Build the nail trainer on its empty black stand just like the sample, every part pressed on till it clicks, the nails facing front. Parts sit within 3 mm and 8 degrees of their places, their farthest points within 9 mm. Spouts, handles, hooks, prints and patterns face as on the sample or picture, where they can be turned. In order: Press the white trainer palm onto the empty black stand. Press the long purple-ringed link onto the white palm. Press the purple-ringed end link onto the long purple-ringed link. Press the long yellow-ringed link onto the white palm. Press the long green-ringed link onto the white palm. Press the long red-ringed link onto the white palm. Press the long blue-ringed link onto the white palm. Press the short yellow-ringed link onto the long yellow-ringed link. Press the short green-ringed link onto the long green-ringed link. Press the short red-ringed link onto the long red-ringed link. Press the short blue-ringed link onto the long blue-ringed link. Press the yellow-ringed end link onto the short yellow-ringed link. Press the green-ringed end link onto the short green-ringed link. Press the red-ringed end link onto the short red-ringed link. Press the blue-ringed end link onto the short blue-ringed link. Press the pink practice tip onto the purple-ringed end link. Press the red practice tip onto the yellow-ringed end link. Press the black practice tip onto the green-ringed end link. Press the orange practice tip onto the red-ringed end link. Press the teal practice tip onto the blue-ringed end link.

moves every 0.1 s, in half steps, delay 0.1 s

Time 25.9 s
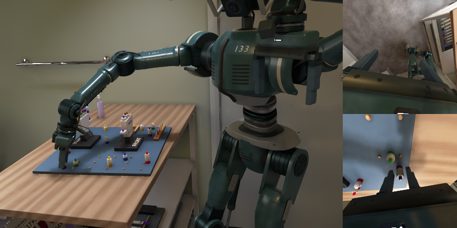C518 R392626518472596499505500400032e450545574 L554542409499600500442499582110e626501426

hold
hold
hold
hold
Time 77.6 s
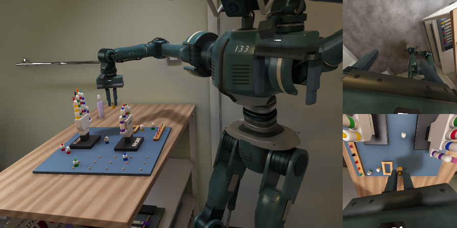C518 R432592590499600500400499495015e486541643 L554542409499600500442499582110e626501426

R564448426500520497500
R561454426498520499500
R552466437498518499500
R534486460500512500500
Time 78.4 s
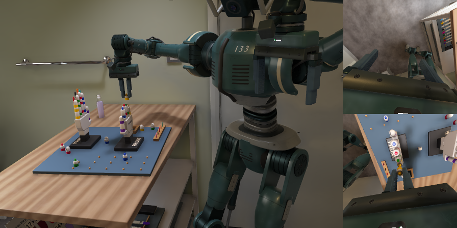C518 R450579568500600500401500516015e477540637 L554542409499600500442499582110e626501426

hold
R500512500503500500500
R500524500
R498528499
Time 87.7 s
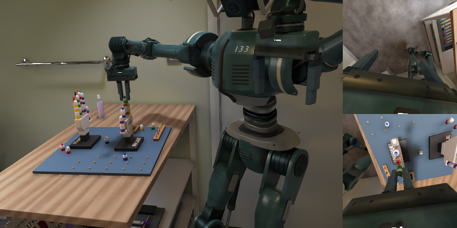C518 R449581562500600500402500517015e473540633 L554542409499600500442499582110e626501426

R500520500
R500518500
R500518500
hold
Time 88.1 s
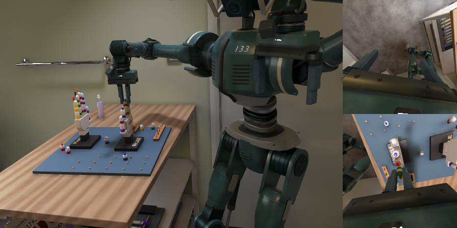C518 R449584563499600500402499517015e473540633 L554542409499600500442499582110e626501426

R499512502
R499504502
hold
hold
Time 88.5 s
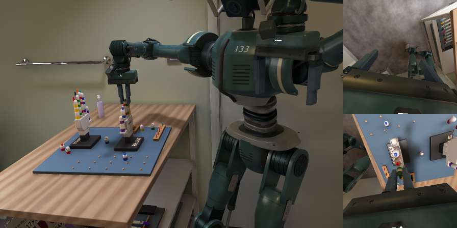C518 R449584563500600500402500517015e473540633 L554542409499600501442499582110e626501426

R500502500
hold
hold
R500500500
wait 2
R500500500500500500512
hold
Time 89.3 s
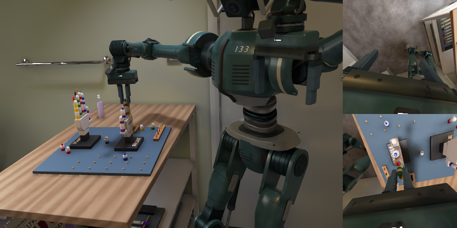C518 R449584563500600500402500517015e473540633 L554542409499600500442499582110e626501426

hold
hold
hold
R500488500
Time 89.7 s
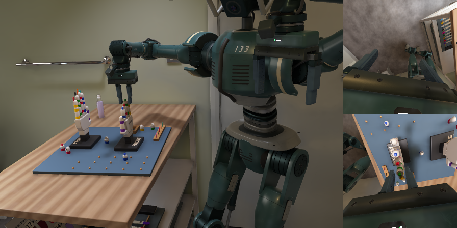C518 R449584563500600500402500517027e473540633 L554542409499600500442499582110e626501426

R498472499
R487466490503498500500
R473470479506494499500
R449488462510490497500
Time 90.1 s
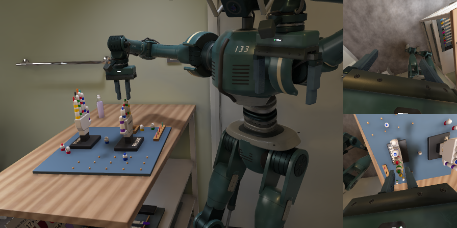C518 R448578561500600501401500516027e472540632 L554542409499600500442499582110e626501426

R424508451514486498500
R412526451516484500500
R407536457516484500500
R404546470516484500500
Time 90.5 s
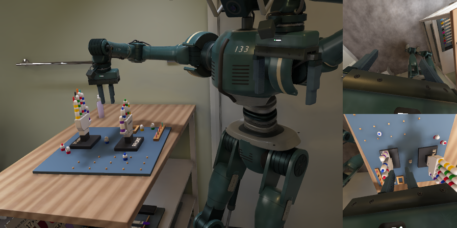C518 R432580552501599511400500506027e460540617 L554542409499600500442499582110e626501426

R402552479517482501500e467506426
R401556490519482502500e475504429
R400556500516482502500
R402558514515484504500
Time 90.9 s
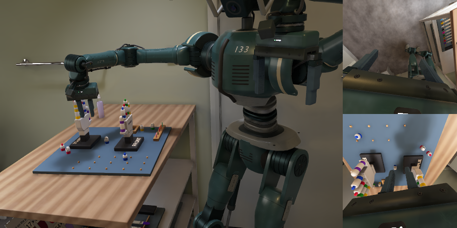C518 R411591548500597524400501494027e453542600 L554542409499600500442499582110e626501426

R403560523515484504500
R407564531515484504500
R410564536515484504500
R419564541513486506500
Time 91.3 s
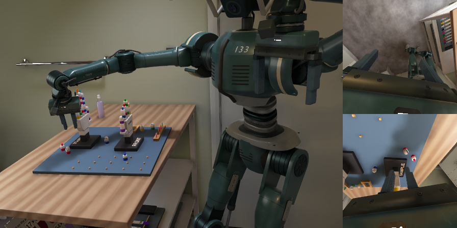C518 R392604552495594533401501483027e450545586 L554542409499600500442499582110e626501427

R431564540511488506500
R450554532508492503500
R470540519504494501500
R485522509
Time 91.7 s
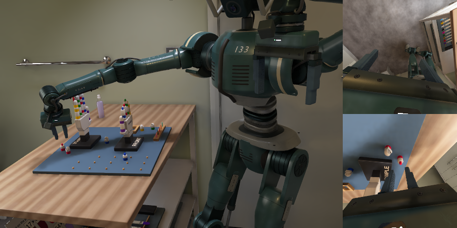C518 R379616559491592539403501476027e451552571 L554542409499600500442499582110e626501427

R493510505500498503500
hold
hold
R500502500
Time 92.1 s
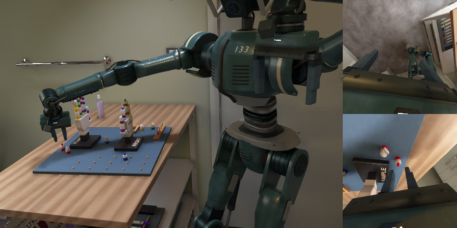C518 R378618560490591539403500475027e451553568 L554542409499600500442499582110e626501426

R502514497
R502530497
R502538497
R501536498
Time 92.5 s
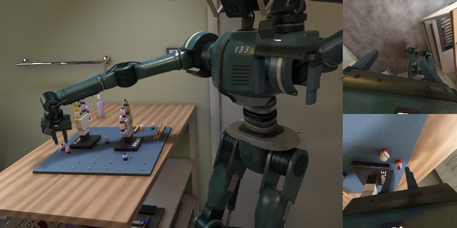C518 R378622560490591539403500475027e452555566 L554542409499600500442499582110e626501426

R500520500
hold
hold
R500500500502500501473
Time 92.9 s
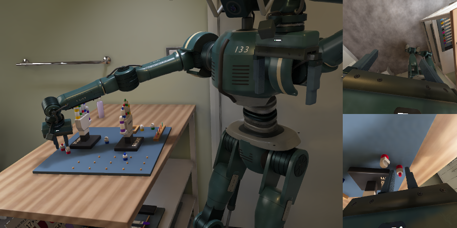C518 R379625559490591539403500475027e453558562 L554542409499600500442499582110e626501426

R500500500
hold
hold
hold
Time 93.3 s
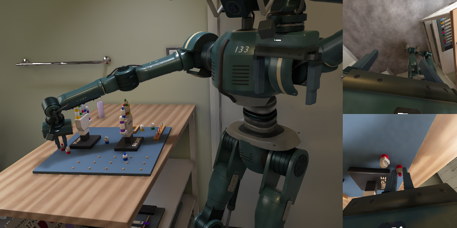C518 R379625560489591540403500475015e453558563 L554542409499600500442499582110e626501426

hold
R500498500
R500484500
R501468498498502499500
R515452494498504499500
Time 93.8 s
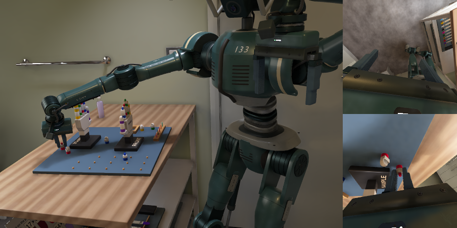C518 R378623559489591540403500475015e453557564 L554542409499600500442499582110e626501426

R530444488500506500500
R543438488500508500500
R560434481500510500500
R575432480500512500500
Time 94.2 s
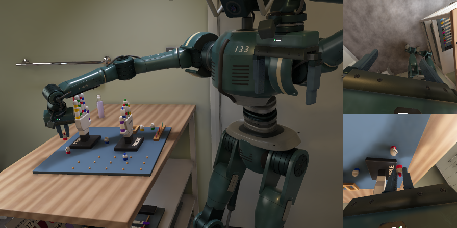C518 R385611557491591540402499480015e450550577 L554542409499600501442499582110e626501426

R582434480500514497500
R585436486500516497500
R587438487501516498500e505470542
R589440491500516500500e509456537
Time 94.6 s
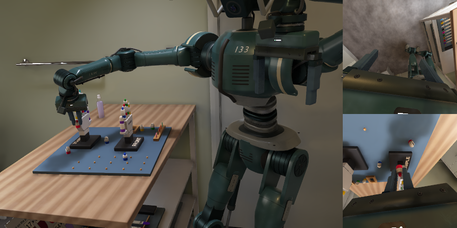C518 R403597553495591541401499489015e451544590 L554542409499600501442499582110e626501426

R589444494500516497500e510450536
R592446499500516497500e512442533
R596446502500516497500e515442532
R593448507500518497500e518446532
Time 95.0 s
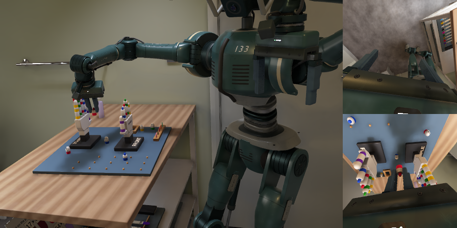C518 R422585553499591541400499500015e453534598 L554542409499600501442499582110e626501426

R593452512500518497500e521446532
R586460514501516498500e523446529
R574468515501514498500e522458527
R558476513500510497500e515478522
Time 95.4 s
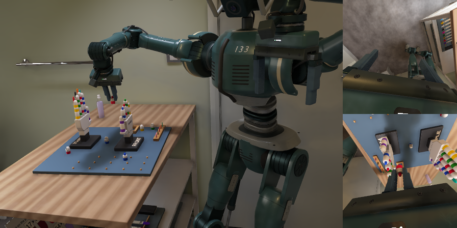C518 R440576555504591541401499512015e457522605 L554542409499600500442499582110e626501426

R541486509500508497500e510490516
R525494507
R513500503500502500500
R506502499
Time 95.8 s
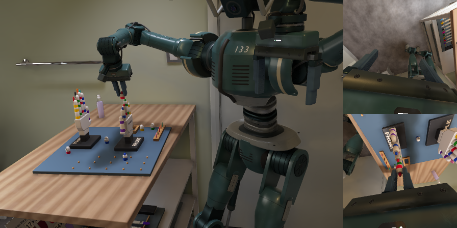C518 R448573558507591541401500516015e460519609 L554542409499600501442499582110e626501426

hold
hold
hold
R499512502
R498522503
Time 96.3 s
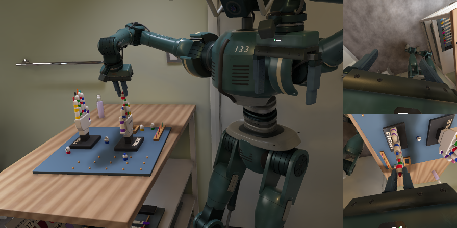C518 R449573557506591540401500516015e460519609 L554542409499600500442499582110e626501426

R498526503
R499524502
R500524500
R500522500
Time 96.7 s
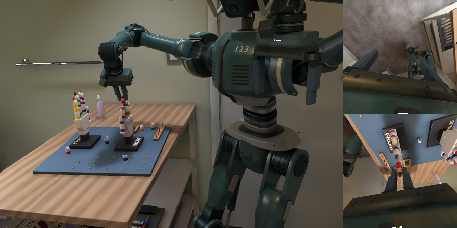C518 R448578558507591540401500516015e460521610 L554542409499600500442499582110e626501427

R500522500
R500520500
R498520499
hold
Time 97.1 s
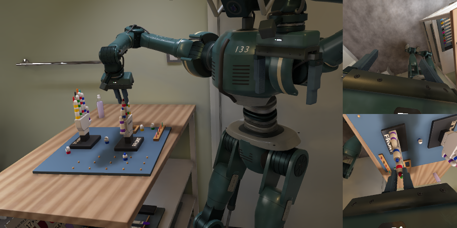C518 R448581558506591541401499516015e459522609 L554542409499600500442499582110e626501426

R497514500
R499506502
R500504500
hold
